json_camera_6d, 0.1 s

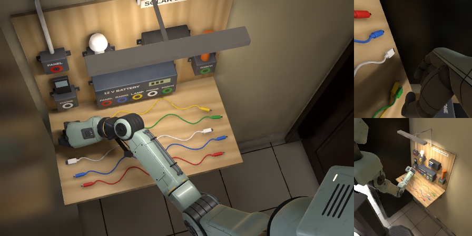R -329 45 1563, -36 -16 92, -90 30 -30, 23, tips 22 27 129, 22 86 130, 8 52 90, -13 48 80. Base. Camera 2405, 7 -43 -90
{"arm": {"position": [-0.329, 0.045, 1.563], "rotation": [0.231, 0.940, 0.252, -0.905, 0.303, -0.300], "gripper": 0.023, "thumb": [0.022, 0.027, 0.129], "index": [0.022, 0.086, 0.130], "middle": [0.008, 0.052, 0.090], "ring": [-0.013, 0.048, 0.080]}, "base": [0.000, 0.000, 0.000]}

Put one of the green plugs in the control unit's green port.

{"arm": {"position": [-0.343, 0.032, 1.574], "rotation": [0.328, 0.887, 0.324, -0.842, 0.431, -0.326], "gripper": 0.023, "thumb": [0.022, 0.027, 0.129], "index": [0.022, 0.086, 0.130], "middle": [0.008, 0.052, 0.090], "ring": [-0.013, 0.048, 0.080]}, "base": [0.000, 0.000, 0.000]}
